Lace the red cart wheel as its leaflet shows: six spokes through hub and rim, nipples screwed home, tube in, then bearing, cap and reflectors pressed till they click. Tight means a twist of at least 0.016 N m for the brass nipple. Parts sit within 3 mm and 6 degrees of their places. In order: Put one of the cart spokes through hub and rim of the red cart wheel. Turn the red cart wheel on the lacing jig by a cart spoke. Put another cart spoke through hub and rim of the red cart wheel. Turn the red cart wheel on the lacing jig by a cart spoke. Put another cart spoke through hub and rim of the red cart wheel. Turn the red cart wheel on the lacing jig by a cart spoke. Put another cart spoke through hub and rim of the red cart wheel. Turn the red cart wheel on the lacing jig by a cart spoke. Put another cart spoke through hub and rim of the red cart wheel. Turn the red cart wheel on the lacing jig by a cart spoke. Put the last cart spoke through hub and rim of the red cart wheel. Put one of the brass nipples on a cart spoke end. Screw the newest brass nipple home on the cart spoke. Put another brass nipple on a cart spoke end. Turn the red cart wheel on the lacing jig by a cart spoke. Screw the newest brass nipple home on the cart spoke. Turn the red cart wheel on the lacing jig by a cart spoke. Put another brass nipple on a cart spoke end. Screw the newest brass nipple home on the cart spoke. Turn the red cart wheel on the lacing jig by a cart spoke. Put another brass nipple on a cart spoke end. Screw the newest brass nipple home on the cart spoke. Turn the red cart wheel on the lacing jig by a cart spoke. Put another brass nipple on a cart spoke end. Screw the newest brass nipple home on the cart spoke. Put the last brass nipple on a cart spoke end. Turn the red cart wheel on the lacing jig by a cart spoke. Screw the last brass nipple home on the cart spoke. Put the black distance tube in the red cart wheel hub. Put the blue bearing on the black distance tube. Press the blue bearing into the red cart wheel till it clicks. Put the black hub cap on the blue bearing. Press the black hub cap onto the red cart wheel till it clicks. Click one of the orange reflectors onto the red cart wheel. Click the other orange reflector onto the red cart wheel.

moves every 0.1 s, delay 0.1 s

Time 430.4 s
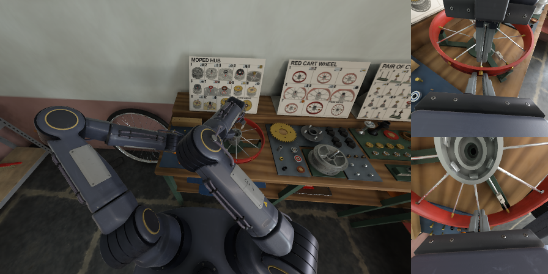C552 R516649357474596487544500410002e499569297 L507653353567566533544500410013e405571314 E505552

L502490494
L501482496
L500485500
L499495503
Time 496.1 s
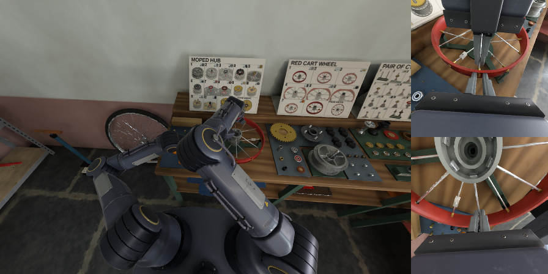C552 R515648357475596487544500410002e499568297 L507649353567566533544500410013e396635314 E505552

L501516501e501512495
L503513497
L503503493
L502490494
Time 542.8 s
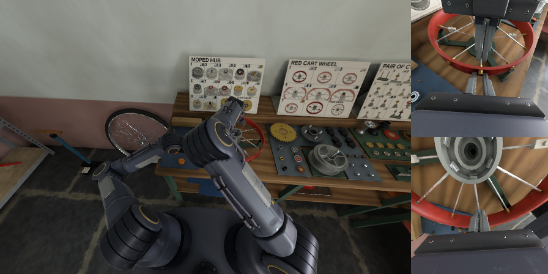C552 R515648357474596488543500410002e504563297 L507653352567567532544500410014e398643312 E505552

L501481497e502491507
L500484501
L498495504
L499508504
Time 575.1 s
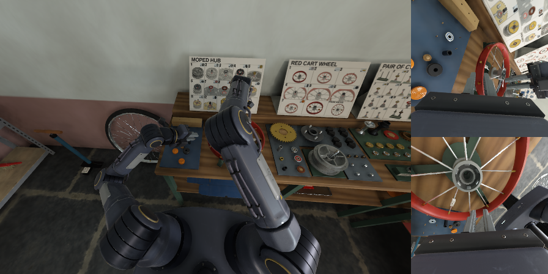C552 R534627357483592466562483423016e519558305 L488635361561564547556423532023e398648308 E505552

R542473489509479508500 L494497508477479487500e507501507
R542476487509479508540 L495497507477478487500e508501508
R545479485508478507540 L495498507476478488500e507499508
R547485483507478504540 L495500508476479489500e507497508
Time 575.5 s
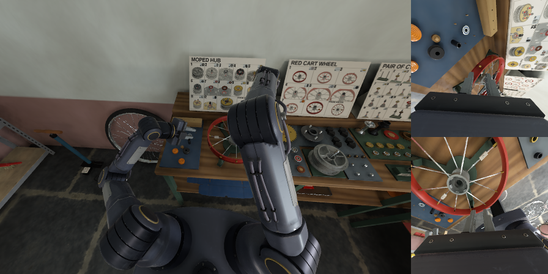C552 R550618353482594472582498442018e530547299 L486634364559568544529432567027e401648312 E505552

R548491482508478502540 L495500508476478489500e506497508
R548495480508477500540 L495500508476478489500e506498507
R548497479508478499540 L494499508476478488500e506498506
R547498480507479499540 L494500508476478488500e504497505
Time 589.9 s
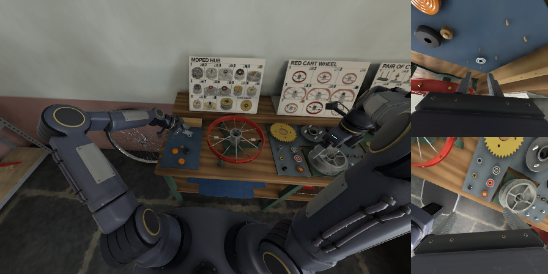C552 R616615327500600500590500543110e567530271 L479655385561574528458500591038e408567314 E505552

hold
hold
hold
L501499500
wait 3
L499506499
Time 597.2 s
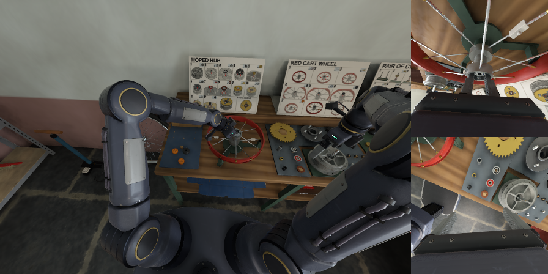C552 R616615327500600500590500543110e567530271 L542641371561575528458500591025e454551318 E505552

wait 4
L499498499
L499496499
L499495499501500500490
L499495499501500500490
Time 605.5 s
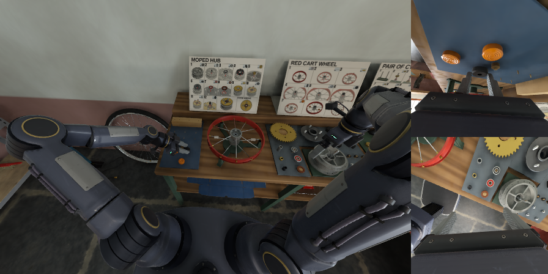C552 R616615327500600500590500543110e568530271 L477658358565574517474500597036e399565302 E505552

L518456502500498500500
L524454504500497500500e520472489
L528455504500497500500e521476491
L534462506500497500500
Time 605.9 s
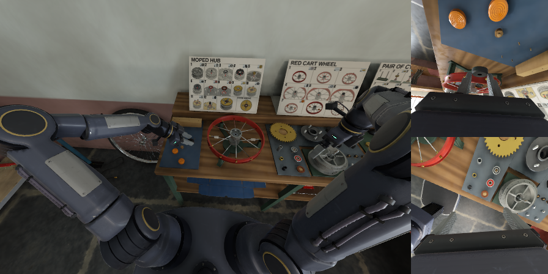C552 R616615327500600500590500543110e567530271 L487639360564575520470500595036e407552297 E505552

L541470507500497500500
L546483508501496500500
L551491509501496500500
L552497509500496499500
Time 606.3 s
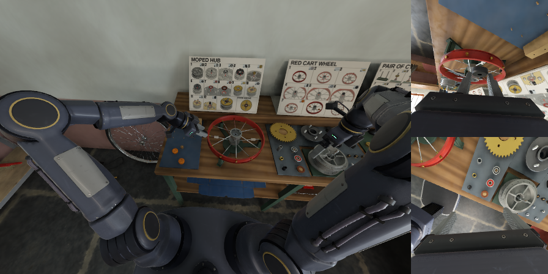C552 R616615327500600500590500543110e567530271 L509630364562575523465500594036e421547303 E505552

L551499509500496499500
L550500509501497500500
L552501509501497500500e546501518
L550503509501496500500e546503515
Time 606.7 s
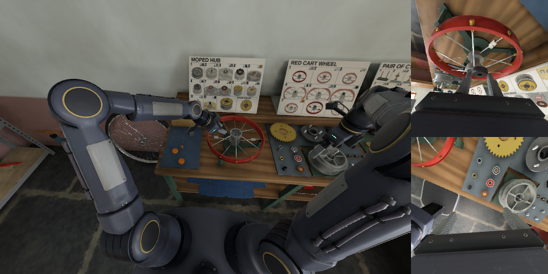C552 R616615327500600500590500543110e567530271 L529631368562574526461501592036e440547311 E505552

L547505508501496500500
L531511505
L514516502
L502512500
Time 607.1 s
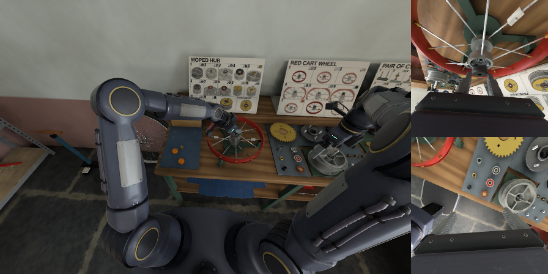C552 R616615327500600500590500543110e567530271 L543636371560574528458500591036e454549316 E505552

hold
L498500499
hold
hold
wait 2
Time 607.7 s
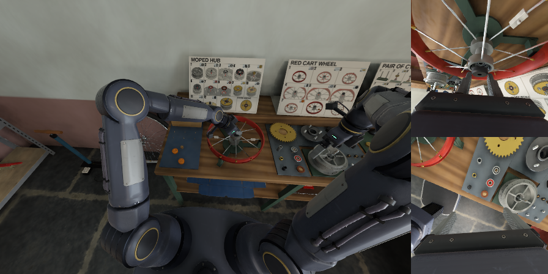C552 R616615327500600500590500543110e567530271 L543636371561574529458500591036e454550316 E505552

L498499499
hold
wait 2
L499501499
L498503499
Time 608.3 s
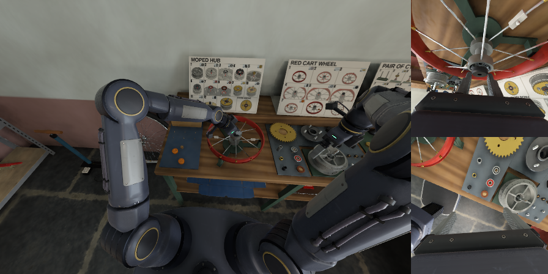C552 R616615327500600500590500543110e567530271 L543637371561574529458500591036e454550316 E505552

L497504499
L498503499
L499502499
L500502499500500500514
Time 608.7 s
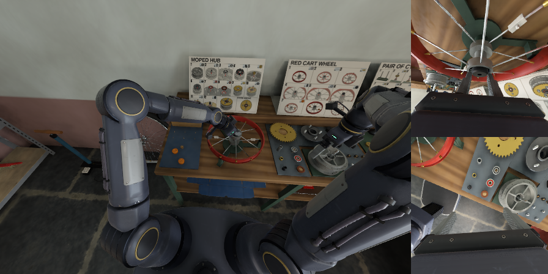C552 R616615327500600500590500543110e567530271 L542639371561574529458500591036e454550317 E505552

L499501499500500500508
hold
hold
hold
hold
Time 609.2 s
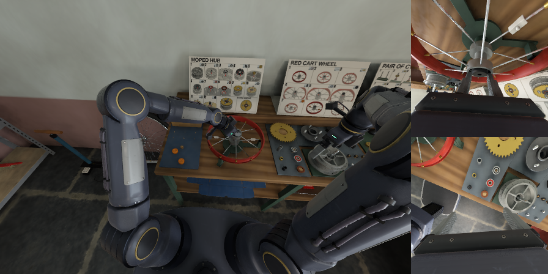C552 R616615327500600500590500543110e567530271 L542639371561574528458500591036e454551317 E505552

hold
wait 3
L500499499
L500497499
L499495499
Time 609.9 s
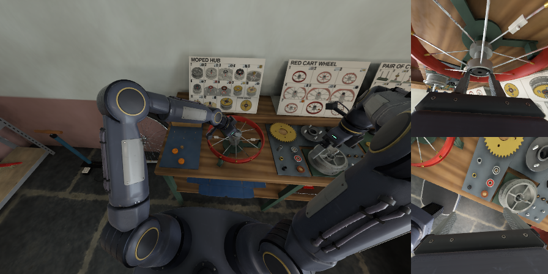C552 R616615327500600500590500543110e567530271 L542638371560574528458500591044e454550317 E505552

hold
hold
L500499499500500500460
L500499499500500500460
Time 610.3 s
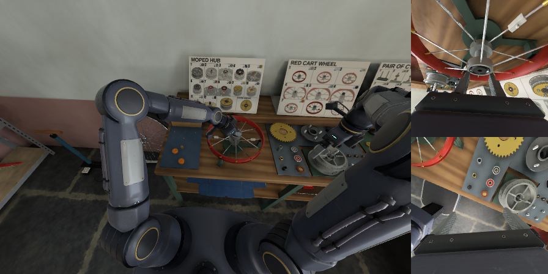C552 R616615327500600500590500543110e567530271 L542638371560574528458500591044e454550316 E505552

L499499499500500500460
hold
hold
L499500499500500500472
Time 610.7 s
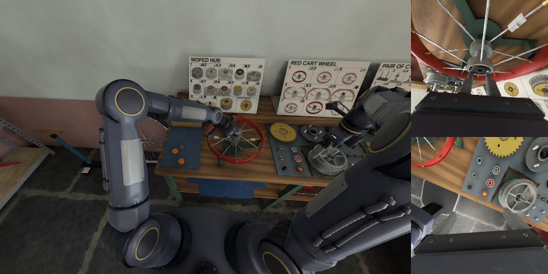C552 R616615327500600500590500543110e567530271 L542638371560574528458500591014e454550316 E505552

hold
hold
hold
L500501499
L500503499
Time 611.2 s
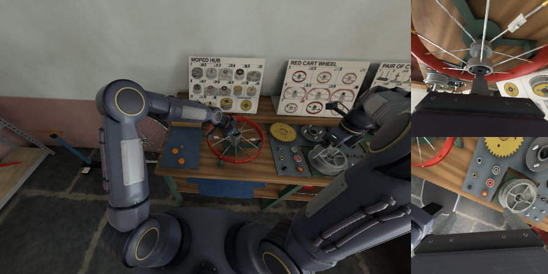C552 R616615327500600500590500543110e567530271 L542638371560575528458500591000e454550317 E505552

L499505499
L499505499
L499504499
L499507499
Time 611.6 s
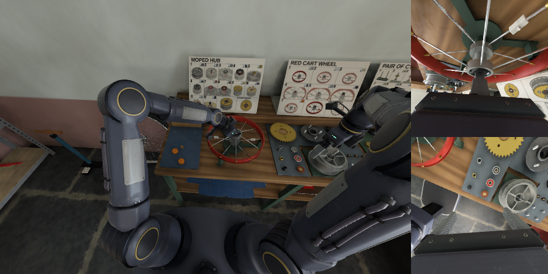C552 R616615327500600500590500543110e567530271 L543639371561574529458500591000e454551317 E505552

L499509499
L499510499
hold
hold
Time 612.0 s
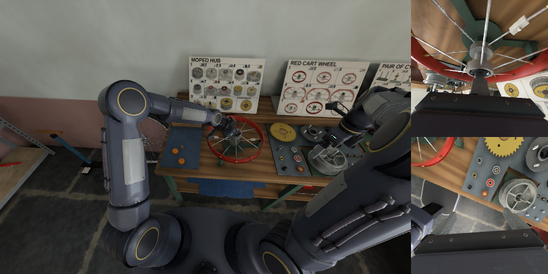C552 R616615327500600500590500543110e567530272 L543640371561573529458500591000e454551318 E505552

L499503499
L497495499
L488482495
L478471490500500500540
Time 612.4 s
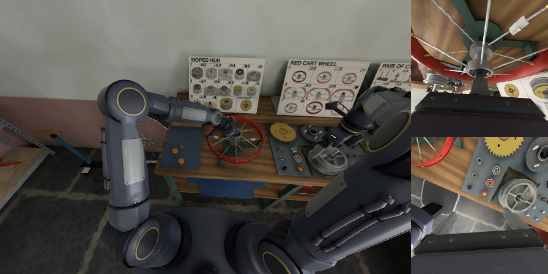C552 R616615327500600500590500543110e567530271 L541638370561574528458500591000e452549315 E505552

L466479485500500501540
L457492483499500503540e467489482
L454501482498500503540
L452506482498500503532
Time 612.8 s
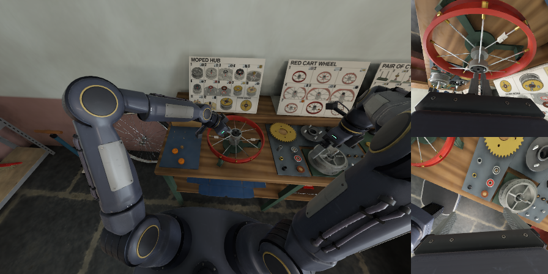C552 R616615327500600500590500543110e567530271 L524632363558576528457500590026e438543306 E505552

L453508481498500504500
L453508480498500504500
L453508481498500504500
L452509481498500504500
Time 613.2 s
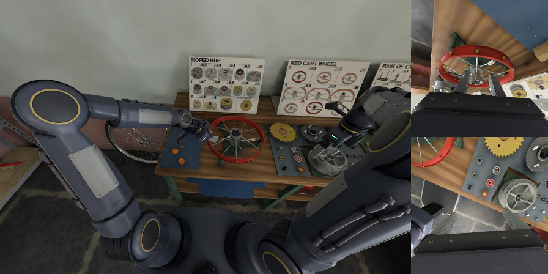C552 R616615327500600500590500543110e567530271 L506635356555580526457500590044e426541297 E505552

L453508481498500504500
L454508481498500504500e479499476
L453509481498501504500
L455512482498501504500
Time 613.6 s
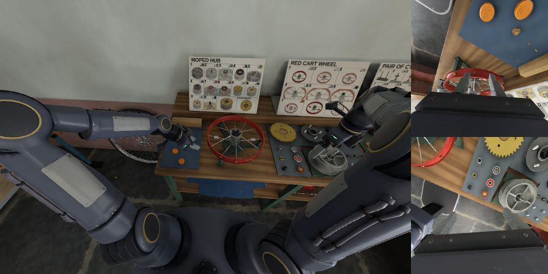C552 R616615327500600500590500543110e567530271 L483639347549584523457500590044e417540286 E505552

L464518486
L477526490499500502500
L488532494
L497530498
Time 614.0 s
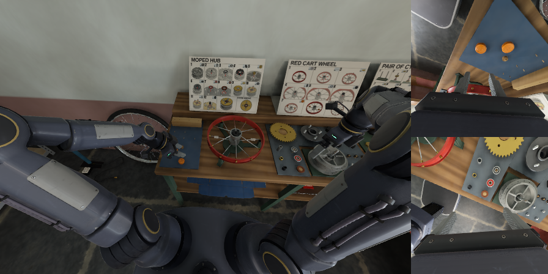C552 R616615327500600500590500543110e567530271 L472649343547586522458500591044e413542286 E505552

L500519499
L500506499
hold
hold
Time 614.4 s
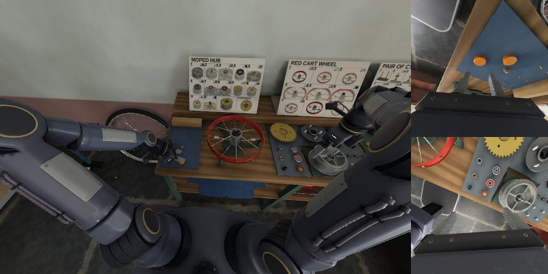C552 R616615327500600500590500543110e567530271 L472655343547586522458500591044e412545290 E505552

hold
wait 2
L500499500
hold
hold
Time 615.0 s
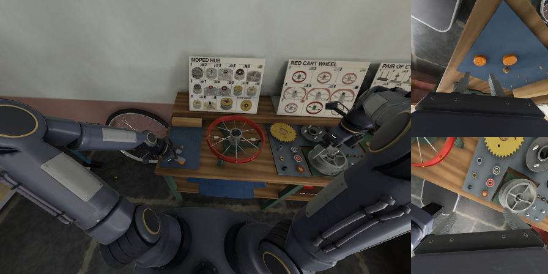C552 R616615327500600500590500543110e567530271 L472654343547586522458500591044e412545290 E505552

hold
L500507498
L500514498
L500516498
L500514498
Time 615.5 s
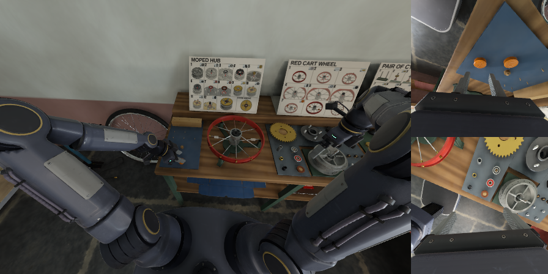C552 R616615327500600500590500543110e567530271 L472659342547586522457500591044e411548294 E505552

L500512498
L500510499
L500506499
hold
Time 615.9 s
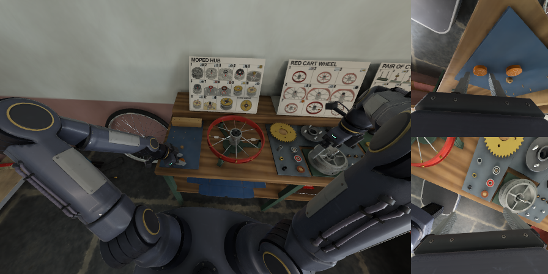C552 R616615327500600500590500543110e567530271 L472664342547586522458500591044e410550298 E505552

hold
L500499499500500500460
L500499499500500500460
L500499500500500500460
L500499500500500500460
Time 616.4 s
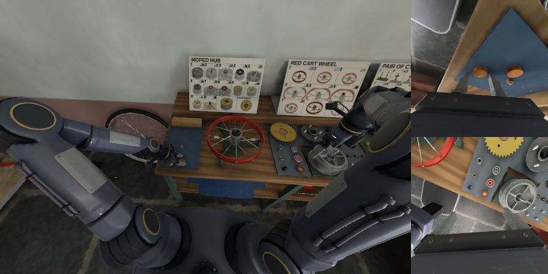C552 R616615327500600500590500543110e567530271 L472664342547586522458500591034e411550298 E505552

L500500499500500500490
L500500499500500500490
L500499499500500500490
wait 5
L500488499
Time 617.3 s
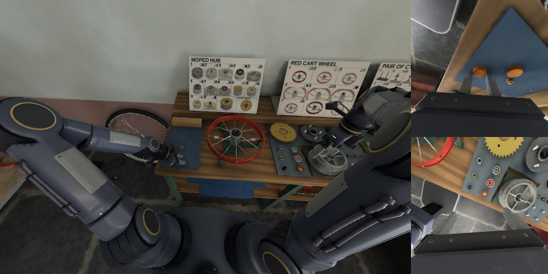C552 R616615327500600500590500543110e567530271 L472664342547586522458500591031e411550298 E505552

L502476500
L513465503
L524459506e518480482
L530456507
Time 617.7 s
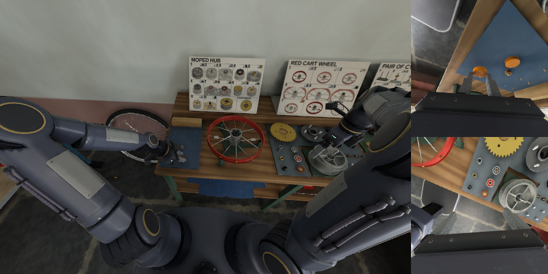C552 R616615327500600500590500543110e568530271 L476653343547586522457500590031e416542290 E505552

L532458508
L536462509
L540469510
L545479511
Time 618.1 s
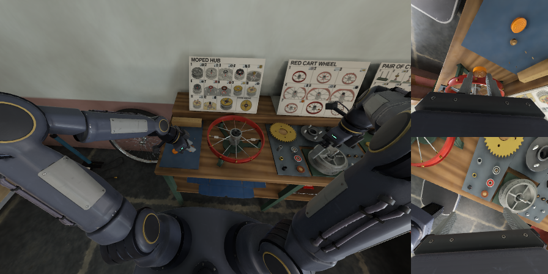C552 R616615327500600500590500543110e567530271 L490635347546586522457500591031e425537288 E505552

L548487512
L551494513
L551498513e531507529
L550500513
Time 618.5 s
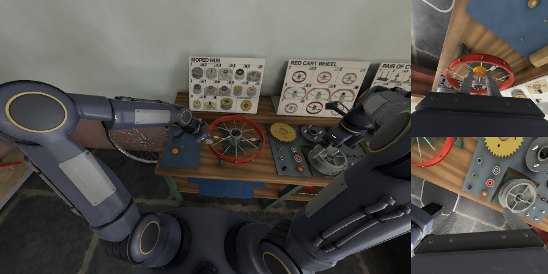C552 R616615327500600500590500543110e567530271 L512631353546586521458500591031e437538298 E505552

L550500513e542505520
L551501513e550504513
L551500513e552505509
L550500513e548509508
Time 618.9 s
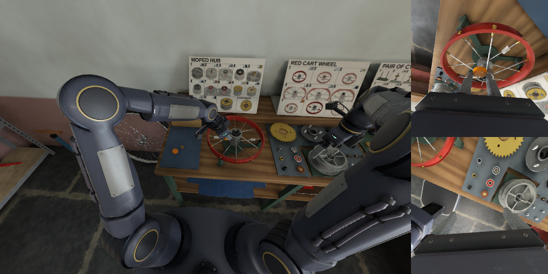C552 R616615327500600500590500543110e567530271 L537632360546586521458501591031e457541305 E505552

L550500513e547512507
L550500513
L549501513
L542506511
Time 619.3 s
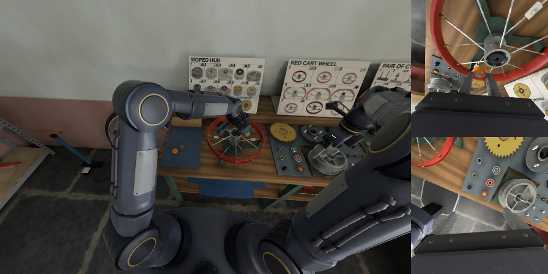C552 R616615327500600500590500543110e567530271 L559632366546586521458500591031e476547309 E505552

L533513509
L518518505
L505522502
L499522500e509508503
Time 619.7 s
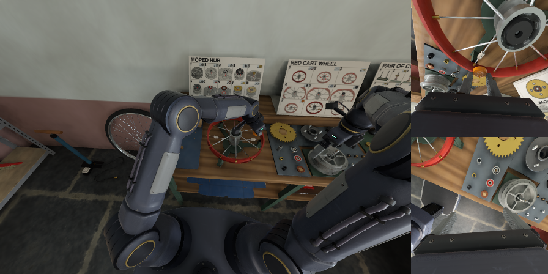C552 R616615327500600500590500543110e567530271 L568639369546586522458500591031e485555312 E505552

L498522499
L499513499
hold
hold
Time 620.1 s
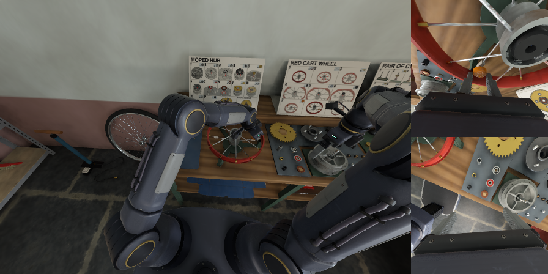C552 R616615327500600500590500543110e567530271 L568646369547586522458500591031e488557313 E505552

hold
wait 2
L498498498
hold
L499499499
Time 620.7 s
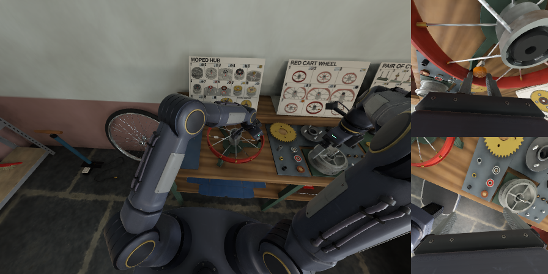C552 R616615327500600500590500543110e567530271 L568646369547586522458500591031e487556313 E505552

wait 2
L499500499
L499502500
L498503500
L499502499
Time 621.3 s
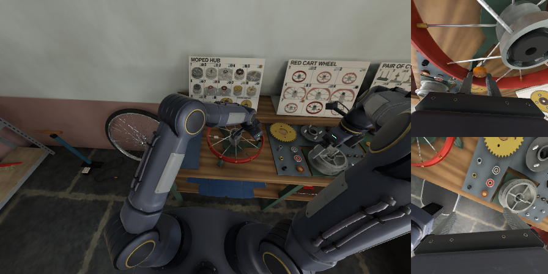C552 R616615327500600500590500543110e567530271 L568647369547586522458500591031e488557313 E505552

L499502499
L499502499
L499503499
L499503499
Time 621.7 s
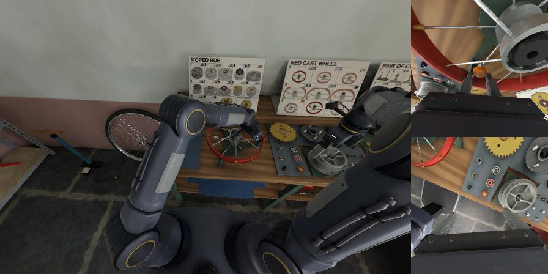C552 R616615327500600500590500543110e567530271 L568648369547586522458500591031e488558314 E505552

L499504499
L499505499
R499499499
hold
